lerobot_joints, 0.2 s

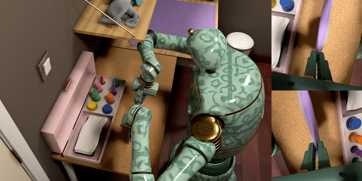R joints 103 8 -75 116 130 -129 61, 405 32 152, 18 8 -98, 98 2 18, 8. L joints 88 64 -57 141 125 -103 16, 405 186 149, 19 -32 -93, -98 -1 -20, 5. Torso joints 191. Base. Camera 275 775 1113, 13 -63 -76, -98 -22 2
{"right_j1.pos": 103.3, "right_j2.pos": 8.1, "right_j3.pos": -74.9, "right_j4.pos": 116.4, "right_j5.pos": 129.5, "right_j6.pos": -129.3, "right_j7.pos": 61.0, "right_grip.pos": 7, "left_j1.pos": 88.4, "left_j2.pos": 64.3, "left_j3.pos": -57.2, "left_j4.pos": 141.2, "left_j5.pos": 125.0, "left_j6.pos": -103.1, "left_j7.pos": 16.1, "left_grip.pos": 4, "t1.pos": 191.0, "forward.pos": 0.0, "left.pos": 0.0, "turn_left.pos": 0.0}

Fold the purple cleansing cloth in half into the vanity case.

{"right_j1.pos": 102.6, "right_j2.pos": 3.5, "right_j3.pos": -74.3, "right_j4.pos": 109.2, "right_j5.pos": 125.8, "right_j6.pos": -131.0, "right_j7.pos": 58.1, "right_grip.pos": 7, "left_j1.pos": 85.8, "left_j2.pos": 68.4, "left_j3.pos": -54.4, "left_j4.pos": 137.3, "left_j5.pos": 124.0, "left_j6.pos": -101.8, "left_j7.pos": 6.9, "left_grip.pos": 6, "t1.pos": 191.4, "forward.pos": -0.1, "left.pos": 0.0, "turn_left.pos": 0.0}
